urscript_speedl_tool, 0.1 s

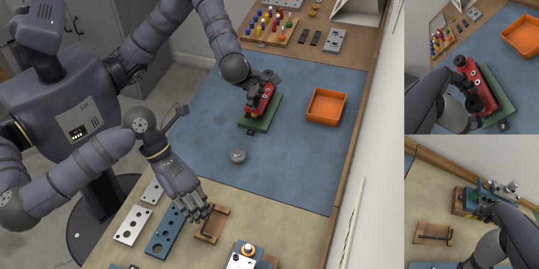R -107 762 487, 0 100 0, 68 0 -73, 96, tips 15 -12 123, 21 106 124, 4 106 125, -13 107 122, -28 104 102. L 78 800 840, 0 100 0, -43 0 -90, 37, tips 15 -21 124, 24 -72 125, 7 -73 125, -10 -43 56, -22 -42 51. Camera 915, -7 74 66, 100 10 0

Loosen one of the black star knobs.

speedl(in_tool([0.000, 0.000, 0.000, 0.00, 0.00, 0.00]), a=5) # right
rq_move(0) # right
set_thumb([0.000, 0.000, 0.000]) # right
set_index([0.000, 0.000, 0.000]) # right
set_middle([0.000, 0.000, 0.000]) # right
set_ring([0.000, 0.000, 0.000]) # right
set_little([0.000, 0.000, 0.000]) # right
speedl(in_tool([-0.003, -0.003, -0.004, -0.01, -0.02, 2.11]), a=5) # left
rq_move(147) # left
set_thumb([0.000, 0.000, 0.000]) # left
set_index([0.000, 0.000, 0.000]) # left
set_middle([0.000, 0.000, 0.000]) # left
set_ring([0.001, 0.006, 0.012]) # left
set_little([0.000, 0.000, 0.000]) # left
